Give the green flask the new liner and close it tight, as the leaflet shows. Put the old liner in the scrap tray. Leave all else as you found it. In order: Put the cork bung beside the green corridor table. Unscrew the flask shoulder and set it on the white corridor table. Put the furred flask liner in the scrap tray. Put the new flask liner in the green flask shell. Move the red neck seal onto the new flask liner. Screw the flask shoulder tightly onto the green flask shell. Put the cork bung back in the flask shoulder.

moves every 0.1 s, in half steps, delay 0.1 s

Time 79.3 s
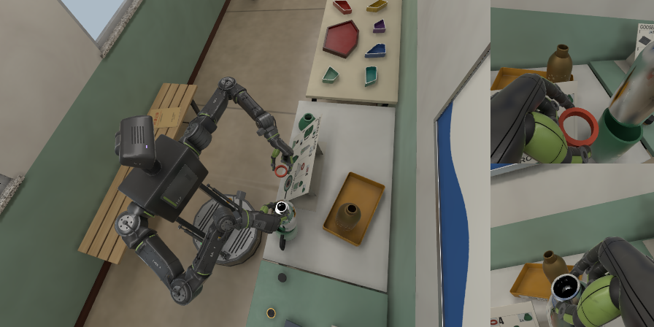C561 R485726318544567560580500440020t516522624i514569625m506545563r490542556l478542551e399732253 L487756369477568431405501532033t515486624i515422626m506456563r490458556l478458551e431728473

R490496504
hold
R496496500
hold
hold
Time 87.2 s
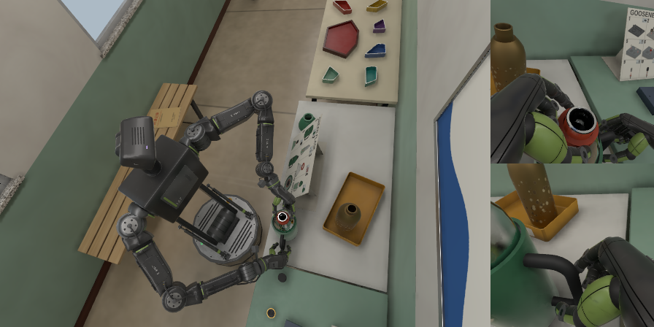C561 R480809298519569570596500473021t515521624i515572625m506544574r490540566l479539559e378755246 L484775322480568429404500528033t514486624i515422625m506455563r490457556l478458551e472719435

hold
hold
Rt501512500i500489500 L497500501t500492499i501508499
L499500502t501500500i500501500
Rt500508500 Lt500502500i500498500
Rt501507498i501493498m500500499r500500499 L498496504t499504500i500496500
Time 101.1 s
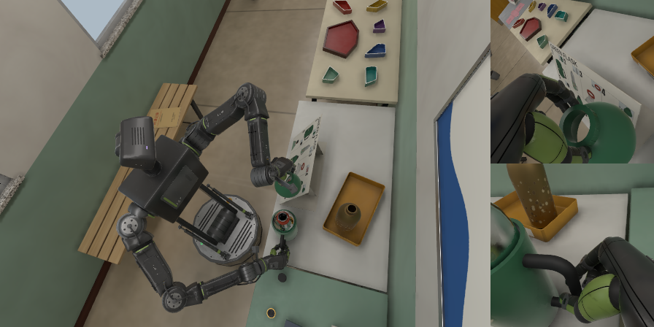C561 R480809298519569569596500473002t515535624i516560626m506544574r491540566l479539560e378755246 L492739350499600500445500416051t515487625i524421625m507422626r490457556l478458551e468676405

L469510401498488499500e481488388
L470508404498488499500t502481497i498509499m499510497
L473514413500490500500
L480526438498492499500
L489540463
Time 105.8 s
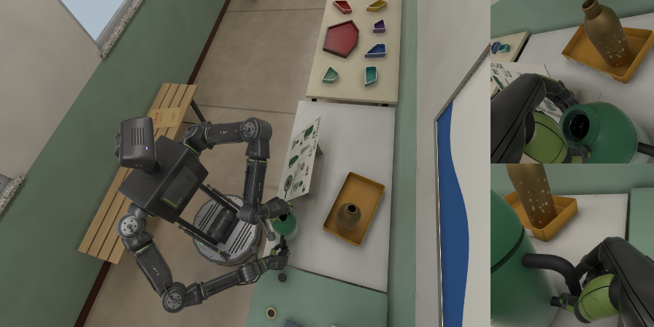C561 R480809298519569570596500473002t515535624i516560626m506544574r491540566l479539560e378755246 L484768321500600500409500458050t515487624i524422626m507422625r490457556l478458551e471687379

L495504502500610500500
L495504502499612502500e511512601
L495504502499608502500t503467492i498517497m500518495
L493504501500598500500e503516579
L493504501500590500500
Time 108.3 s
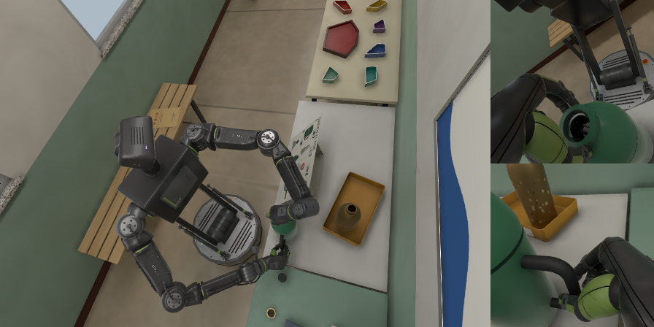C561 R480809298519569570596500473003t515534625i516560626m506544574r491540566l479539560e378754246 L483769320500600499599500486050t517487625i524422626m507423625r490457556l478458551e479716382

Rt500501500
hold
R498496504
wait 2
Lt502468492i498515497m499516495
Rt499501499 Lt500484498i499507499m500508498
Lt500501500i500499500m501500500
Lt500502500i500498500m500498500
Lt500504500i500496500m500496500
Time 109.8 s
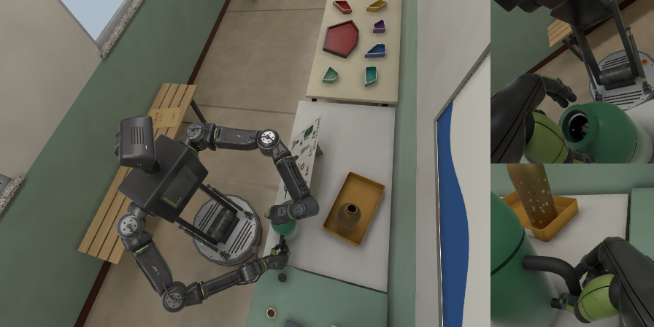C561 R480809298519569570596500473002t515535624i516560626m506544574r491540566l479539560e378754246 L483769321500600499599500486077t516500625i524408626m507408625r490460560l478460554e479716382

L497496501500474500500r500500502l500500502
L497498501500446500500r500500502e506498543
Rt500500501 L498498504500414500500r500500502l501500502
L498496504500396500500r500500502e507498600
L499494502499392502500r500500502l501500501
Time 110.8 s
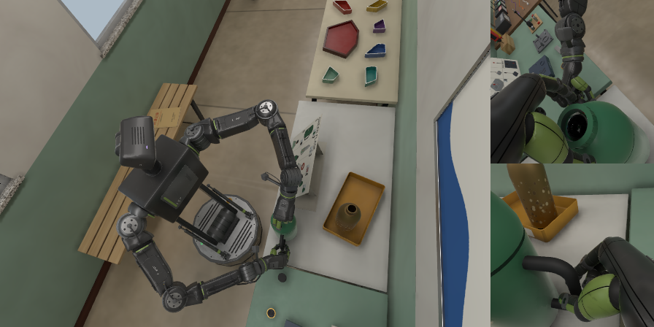C561 R480809298519569570596500473002t515535624i516560626m506544574r491540566l479539560e378754246 L483769321500600501533499594076t515498625i524408626m506408625r490460566l478461560e479710416

L497498501499432502500
R497498501 L496498500499434502500
L496498500500434500500e499484493
L496498500500432500500
L498498499500424500500
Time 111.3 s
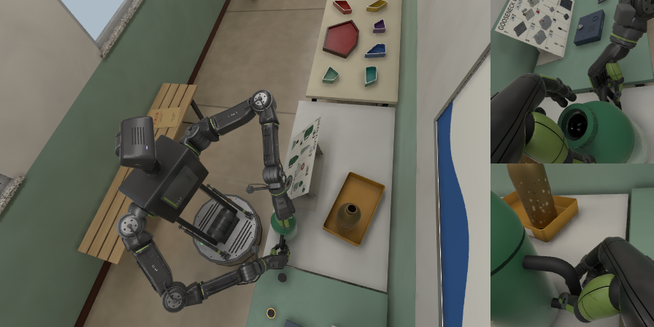C561 R480809298519569570596500473002t515535624i516560626m506544574r491540566l479539560e378754246 L483769321500600501470499595076t515498625i524408626m506408625r490460566l478461560e476701419

L500496500500418500500
L498498499500408500500
L498498499500398500500e508488412
L498498499502392501500
L498498499502390501500e497492391
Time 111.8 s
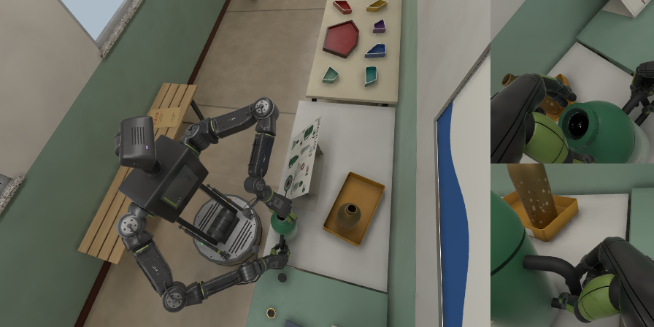C561 R480809298519569569596500473002t516535624i516560626m506544574r491540566l479539560e378754246 L483769321499600500410500544076t515498625i524408626m506408625r490460566l478461560e478699405

L497500501502390501500
L499498502502390501500e489508405
L497498501504390502500e478488407
L497498503503392503500e468470414
L496496500502408501500e471474434
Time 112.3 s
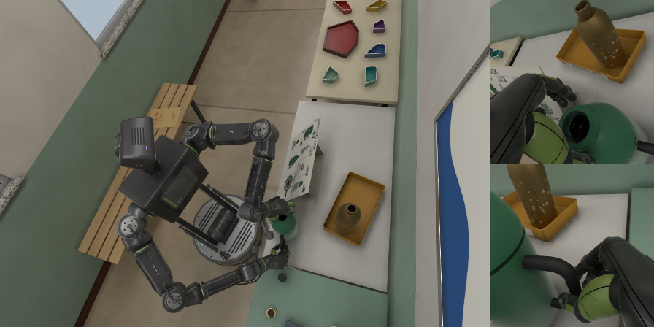C561 R480809298519569570596500473002t516535624i516560626m506544574r491540566l479539560e378754246 L484769321500600500416500446076t515498625i524408626m506408625r490460566l478461560e475698379

L497496501500436500500e478484454
L497498501500464500500
Rt499500500 L499498502500486500500
hold
L498498504499500502500
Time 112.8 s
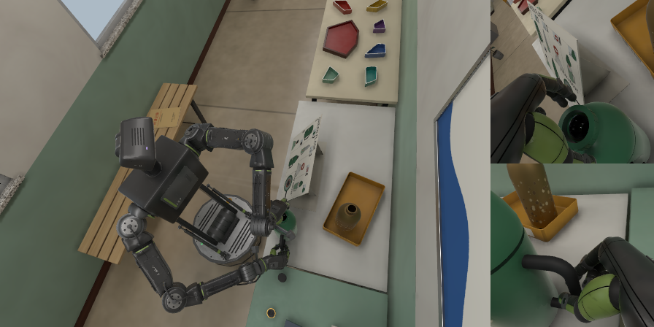C561 R480809298519569570596500473002t515535624i516560626m506544574r491540566l479539560e378755246 L484768321500600500455500411076t515498625i524408626m506408625r490460566l478461560e471694369

hold
L497498501500500500500
L497498501t500496500i500504500m500505500
L498498504
L498498506t500496500i500504500m500505500
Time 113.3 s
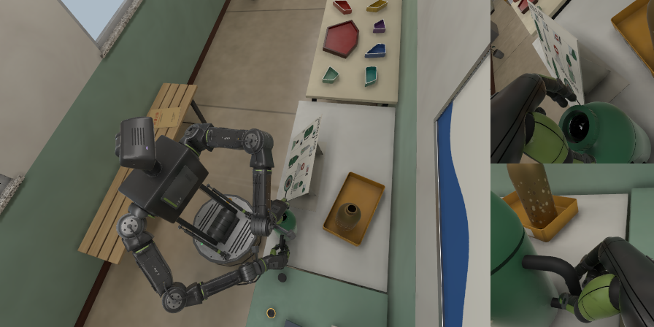C561 R480809298519569570596500473002t515535624i516560626m506544574r491540566l479539560e378755246 L483768321500600500455500411074t515498625i524409626m506409625r490460566l478461560e471694369

Lt500496500i500504500m500505500
Lt500496500i500504500m500505500
Lt500496500i500504500m500505500
L499498502t500496500i500504500m500505500
Lt500496500i500504500m500505500
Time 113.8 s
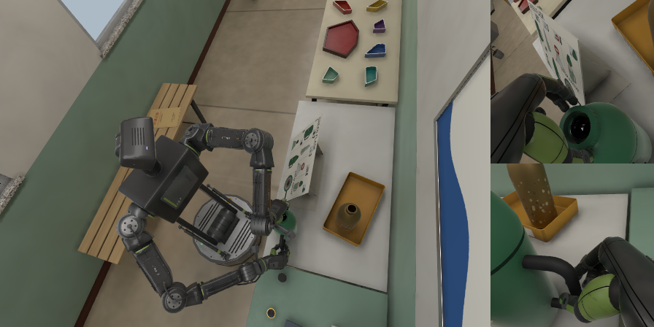C561 R480809298519569570596500473002t515535624i516560626m506544574r491540566l479539560e378755246 L483768322500600500455500411060t515491625i524416626m506418625r490460566l478461560e471694370

Lt500501500i500505500m500505500
Li500505500m500505500
Li500505500m501500500
Li500506500m500499500
L497500501500508500500t500499500i500501500m500502500
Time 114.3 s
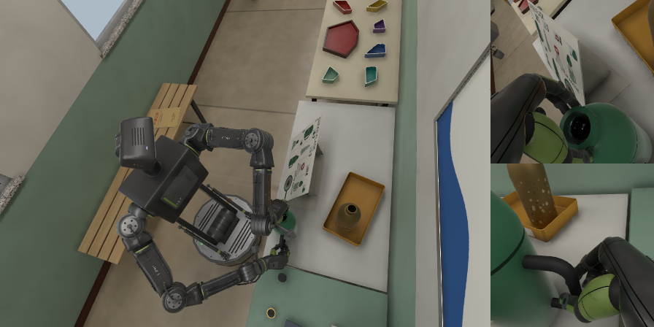C561 R480809298519569570596500473002t515535624i516560626m506544574r491540566l479539560e378755246 L484768322500600500455500411054t515492625i524422626m506423626r490460566l478461560e471694370

L497502501500524500500t500486499i499505499m500508498r500500499l501500499
L497502501498550499500t501474497i499511498m500513497r500500497l501500497e501484518
L497502501498582499500t502467494i499516497m500515495
L497500501500602500500r500500497l501500497
L497500501500608500500t501467493i498519496m499517495r500500497e512482567
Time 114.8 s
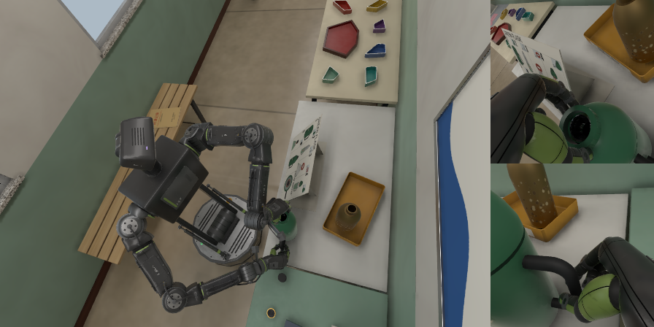C561 R480809298519569570596500473002t515535624i516560626m506544574r491540566l479539560e378755246 L484769322500600500425500434050t516489625i524423625m506425625r490460564l479461557e472691375

L497502501500610500500r500500497l501500498
L495502502500610500500r500500497l500500498e511494589
L495502502498608499500
L495502502498608499500r500499497l500500498
L495502502500602500500e502516590
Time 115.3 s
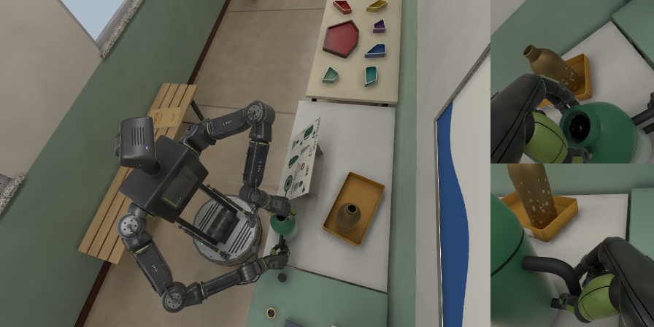C561 R480809298519569570596500473002t515534624i516560626m506544574r491540566l479539560e378754246 L484769321500600500404500529049t516488625i523423625m506425625r490460559l479461554e475688397

L497502503500592500500
L497502501499584502500r499499499l500499499e492496542
L497502501499572502500
L497502501500560500500
L499502502500554500500r500499499l500499499e507526516
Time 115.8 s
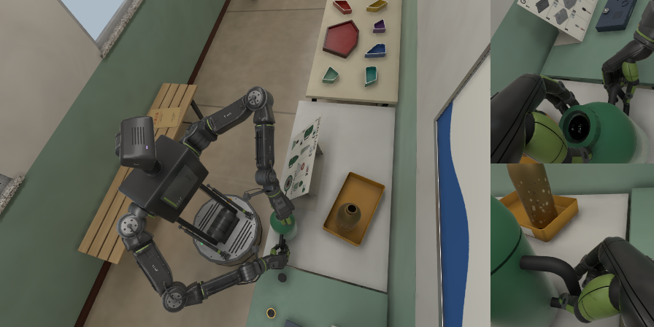C561 R480809298519569570596500473002t515534624i516560626m506544574r491540566l479539560e378755246 L483769321500600501458499591049t515488625i523423625m505425625r490459557l479460552e474689413

Rt500500501 L499502502500552500500e515556521
L499502502500556500500e520580519
Rt500501500 L498502504500564500500r500498499l500499500e519584506
L498502504499568502500
L497502503501576503500
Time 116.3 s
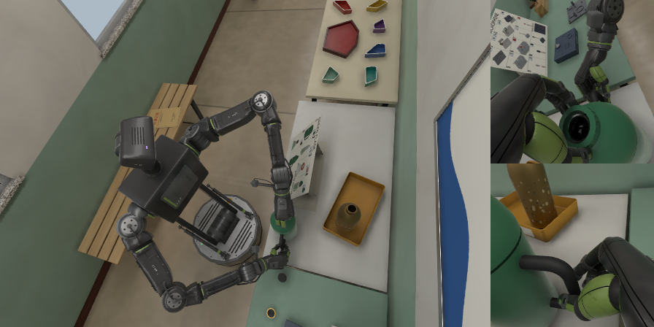C561 R480809298519569569596500473003t515534625i516560626m506544574r491540566l479539560e378754246 L483769321501600500511500599049t515488624i523423625m505425625r490458556l478459551e477703418

L496502500502588501500
L496502500502598501500e515532422
L497502501502606501500
L497502501502610501500
L497504501502608501500e497510386
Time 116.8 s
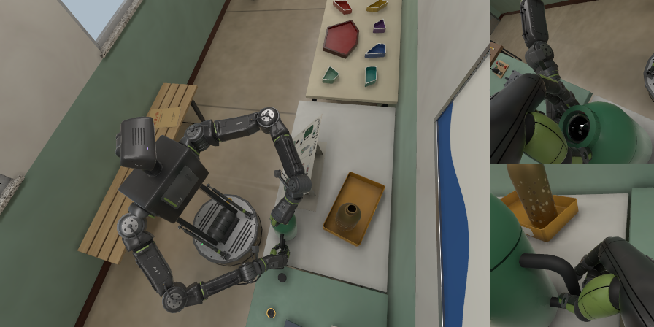C561 R480809298519569570596501473002t515534625i516560626m506544574r491540566l479539560e378755246 L483769321501600500582499558049t515488624i523423625m505425625r490457556l478458551e480713403

L497502503502594501500
L497498503502568501500
L498496504502540501500
hold
L499496502501504498500
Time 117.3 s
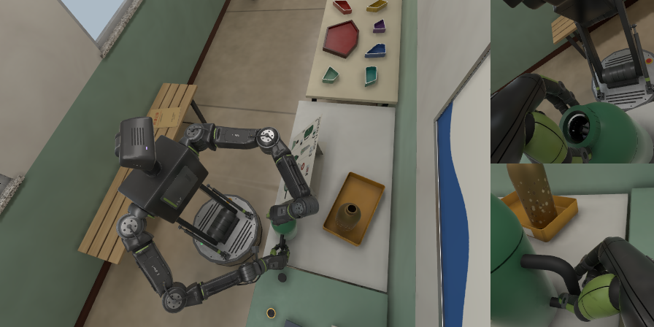C561 R480809298519569570596500473002t515534625i516560626m506544574r491540566l479539560e378754246 L483769321500600499599500488049t515488624i523424625m505425625r490457556l478458551e479715383

hold
hold
Lt501482498i499510499m500510498
Lt500498500i500501500m500501500
Lt500502500i500498500m500498500
Lt500504500i500496500m500496500
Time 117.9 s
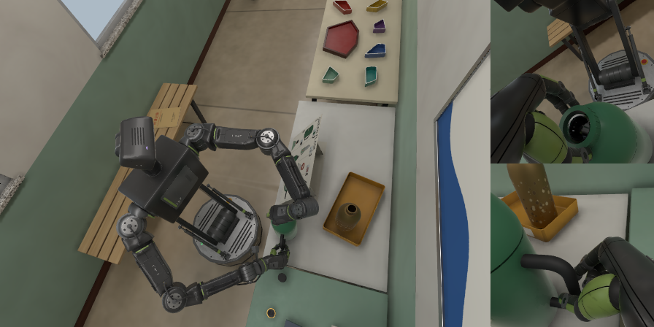C561 R480809298519569570596500473002t515534625i516560626m506544574r491540566l479539560e378754246 L483769321500600500599500486051t515489625i523423626m505424626r490457556l478458551e479715382

Lt500507500i500491500m500490500r500501502l500501501
Lt500510499i500485499m500483499r500502504l501502503
Lt500506499i500490499m501488499r500504505l501502506
Lt500502500i500496500m501495500r500502506l500500504
L497498503500494500500r500500504l500500502
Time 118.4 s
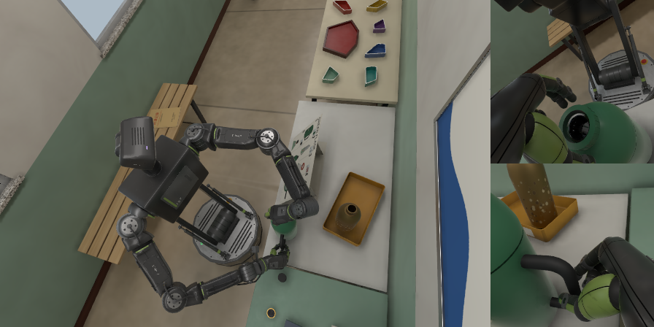C561 R480809298519569570596500473002t515534625i516560626m506544574r491540566l479539560e378754246 L483769321500600500599500486076t515499624i524408625m506408625r490459560l478460554e479715382

L497498503500478500500m500501500r500499503l500500502
L497498501500452500500r500500502e507496535
L499498502499422502500r500500502
L498496504499400502500r500500502l501500501
L498496504499390502500e501490604
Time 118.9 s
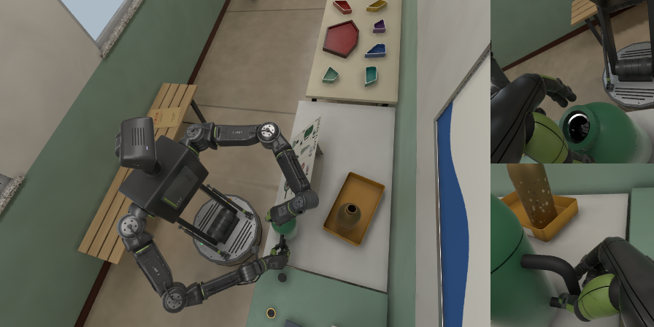C561 R480809298519569570596500473002t515534625i516560626m506544574r491540566l479539560e378755246 L483769321501600500598499521076t515499624i524408626m506408625r490460565l478460558e480714391

L499496502498390499500
L499496502498392499500l500501501e488468583
L497496501497400501500
L496496498497416501500e485450537
L496498498498430499500
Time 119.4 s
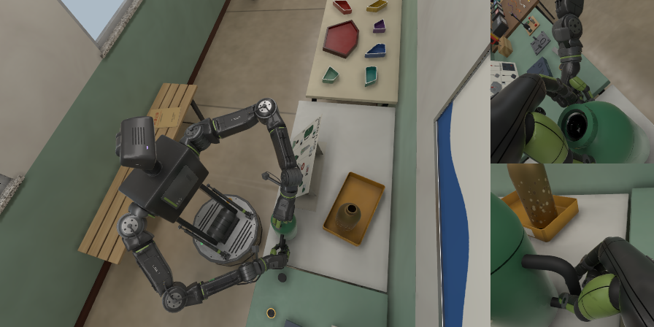C561 R480809298519569570596500473002t515534625i516560626m506544574r491540566l479539560e378755246 L483769322500600501535499594076t515499624i524408626m506408625r490460566l479461559e478708415

L498498499500434500500
L496498500499436502500e491464501
L496498500499440502500e498490499
L497498501500440500500e505514498
L497498501500432500500e510530487
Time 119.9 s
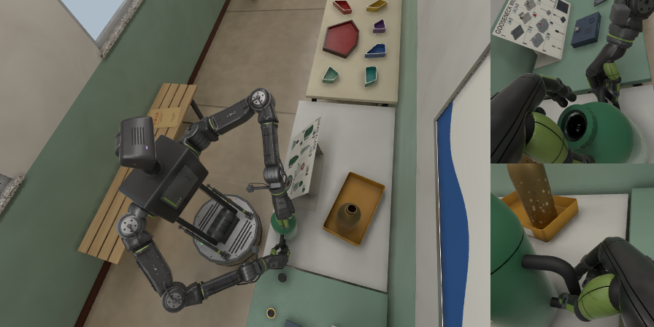C561 R480809298519569570596500473002t515534625i516560626m506544574r491540566l479539560e378754246 L483769322500600501474499597076t515499624i524408626m506408625r490460566l479461560e476697418

L500498500500420500500
L500498500500410500500
L496496498500400500500
L496498498502394501500e506486401
L498498499502392501500
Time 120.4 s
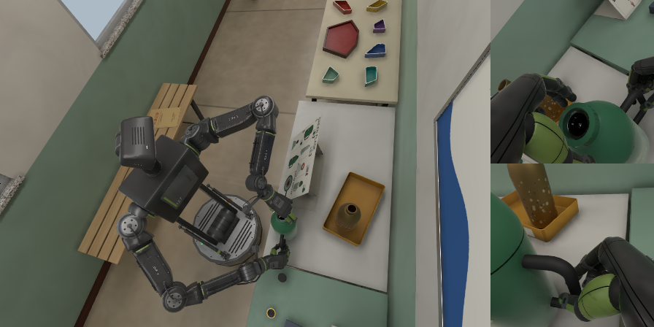C561 R480809298519569569596500473002t515534625i516560626m506544574r491540566l479539560e378754246 L483769322499600500414500550076t515499624i524408626m506408625r490460566l479461560e478700408

L500498500502390501500
L497500501502392501500e491508399
L497498501504390502500e482490406
L497498503504390502500e472474411
L497498501502398501500e469472423
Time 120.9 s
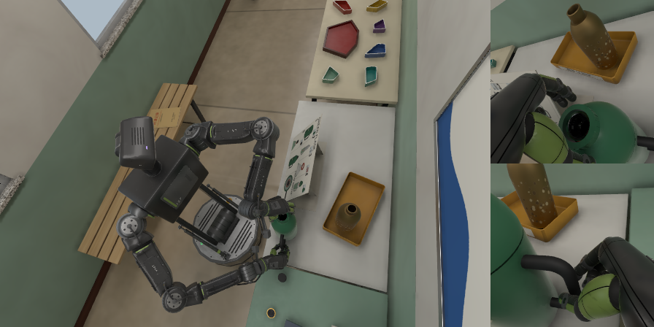C561 R480809298519569570596500473002t515534625i516560626m506544574r491540566l479539560e378754246 L484769322500600499412499453076t515499624i524408626m506408625r490460566l479461560e476699382

L497496501502424501500e474478446
L497496501500454500500
L497498501500478500500e493500484
hold
L499496502
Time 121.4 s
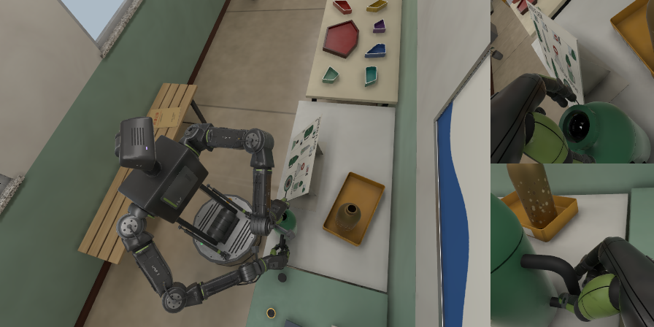C561 R480809298519569570596500473002t515534625i516560626m506544574r491540566l479539560e378754246 L483769322500600500455500411076t515499624i524408626m506408625r490460566l479461560e471694370

hold
Lt500495500i500504500m500505500
L500498504
L501498507i500504500m500505500
Lt500496500i500504500m500505500
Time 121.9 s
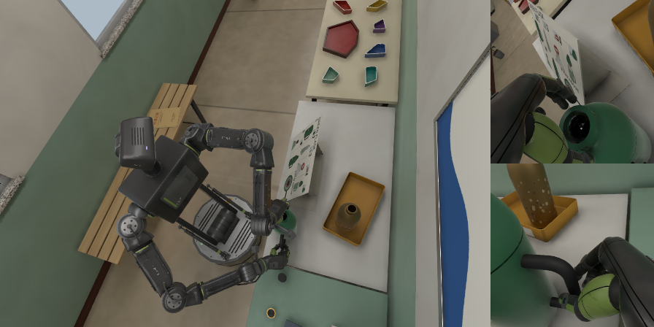C561 R480809298519569570596500473002t515534625i516560626m506544574r491540566l479539560e378754246 L484769322500600500455500411068t515495624i524412626m506412625r490460566l479461560e471694370

Lt500496500i500504500m500505500
Lt500496500i500504500m500505500
Lt500501500i500504500m500505500
Li500504500m500505500
Li500505500m500505500
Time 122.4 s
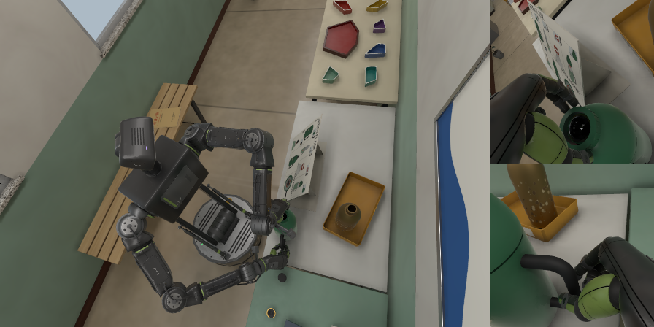C561 R480809298519569570596500473002t515534625i516560626m506544574r491540566l479539560e378754246 L484769322500600500455500411059t515492624i523418626m506420625r490460566l479461560e471694370

Li500505500m500505500
Li500505500m500505500
Li500506500m500502500
L497498501500504500500i500506500m500499500
L497502501500518500500t500498500i500501500m500501500
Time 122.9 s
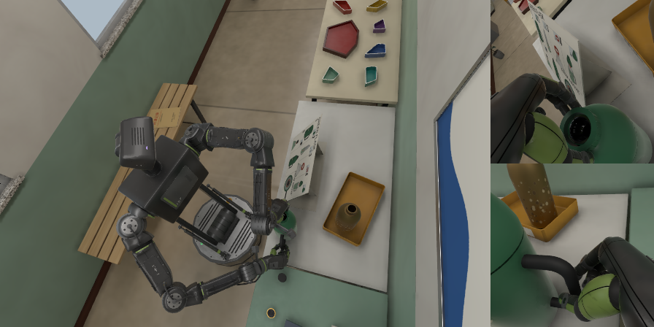C561 R480809298519569570596500473002t515534625i516560626m506544574r491540566l479539560e378754246 L484769322500600500455500411054t515494624i524425626m506425626r490460566l479461560e471694370

L498504499498538499500t501485499i499506498m500507498r500500498l500500499
L498502499498568499500t502473497i499512497m500513496r500500497l501500497e504482528
L497500501500592500500t502468495i499517496m500515495r500500497
L497500501500602500500r500500497l501499497
L497500501500604500500t501468494i498520496m499517495r500500497e511482574
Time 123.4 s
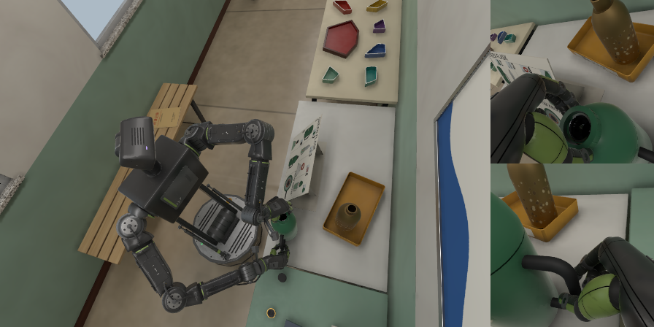C561 R480809298519569570596500473002t515534625i516560626m506544574r491540566l479539560e378754246 L484769322500600500413500450049t516490624i524425625m506427625r490460563l479461557e472691377

L495500502500606500500r500500497l500500498
L495500502500606500500r500500497l500500498e510498593
L495500502498604499500
L495502502498604499500t501467493i498519495r500499497l500499498e504516597
Rt499500499 L497502503500600500500
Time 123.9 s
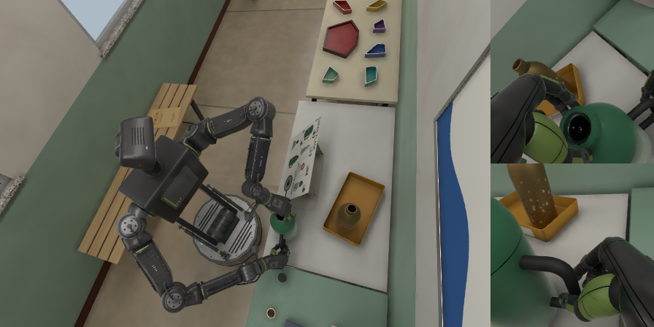C561 R480809298519569570596500473002t515534625i516560626m506544574r491540566l479539560e378754246 L484769322500600500411500545049t516490625i524426626m505428625r490460559l479460554e475689400

L497502503501596503500e493502560
L497502503499580502500r499499499l500499499
L497502501499562502500e495494517
L499502502500554500500
L499502502500554500500t501467494r500499499l500499499e510540517
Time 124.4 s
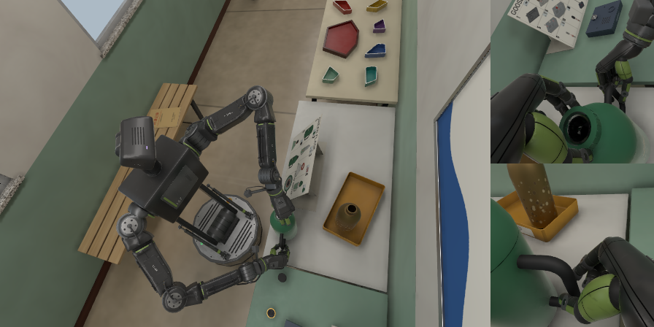C561 R480809298519569570596500473003t515534624i516560626m506544574r491540566l479539560e378754246 L483770322500600500467500594049t515490624i524426625m505428625r490458557l478459552e474689414

L499502502502556501500e520574521
L500500504502558501500e521586513
Rt499502500 L498500504499560502500e518588503
L497500503499572502500e518590483
L497502503502588501500e517578459
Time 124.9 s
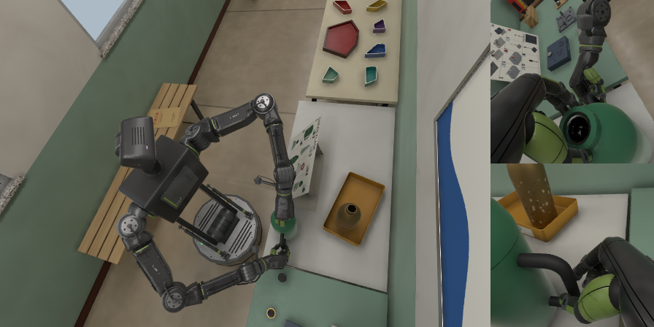C561 R480809298519569569596500473002t515534624i516560626m506544574r491540566l479539560e378754246 L483770322501600500522500598049t515490624i524426625m505428625r490458556l478458551e477706418

L497502501502598501500
L497502501501604498500
L497502501501606498500
Rt500501501 L497502501503606499500e501502390
Rt500501500 L497502501503590499500e493488405
